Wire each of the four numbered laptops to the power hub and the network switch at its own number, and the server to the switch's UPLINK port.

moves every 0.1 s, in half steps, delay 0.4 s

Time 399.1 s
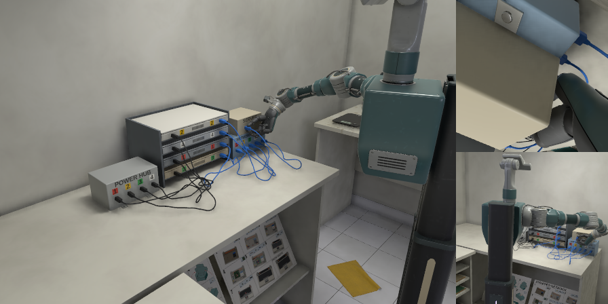C523 R522630625417502444504600497009t514534624i524557625m506559625r490543556l478542551e610574590

Rt501492500i500510500m501507500r500498506l501497503
Rt501495500i500509500m501504500r500499504l501498505
Rt501499500i500506499r500497504l500499503
R502498494r500498504l500500502
R501500490i500499500l500500502
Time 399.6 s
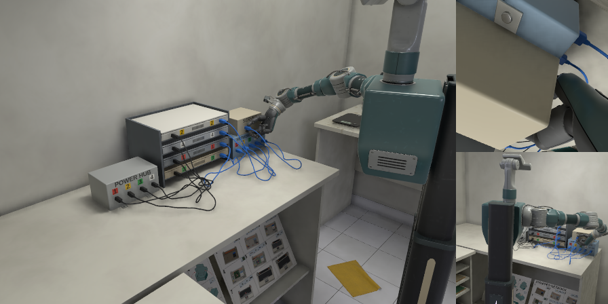C523 R522630625417502444504600497019t514530624i524563625m505564625r490542557l478541552e610574590

R501502490i500497501
R503500492i500496501r500500502l501500502
R509498497r500501501
R523496506r500501501l500500502
R543494510r500501501
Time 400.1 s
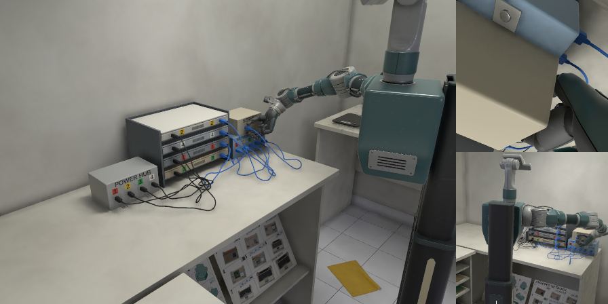C523 R522631624417502444504600497026t515527624i524570625m506566625r490539564l478539557e610574590

R564490511
R578482505501500503500
R585474493503500503500
R581466479
R570462467502500501500
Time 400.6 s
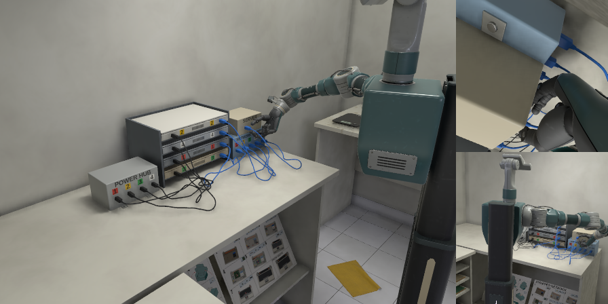C523 R529631626417502445504600497025t515527624i524567626m506566625r490540566l478539559e614573590

R556464466502498501500
R537470470501498503500
R522480480
hold
R502498494
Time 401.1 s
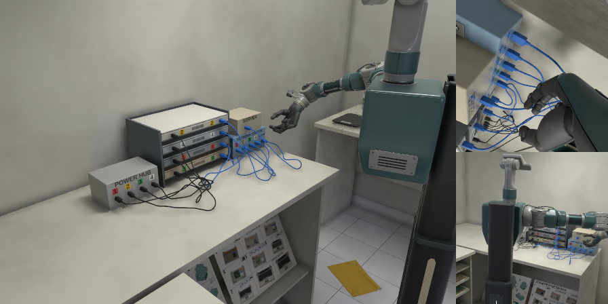C523 R549623622416501445502600499025t515527624i524567626m506566625r490540566l478539559e638569588

hold
R501498496
hold
hold
hold
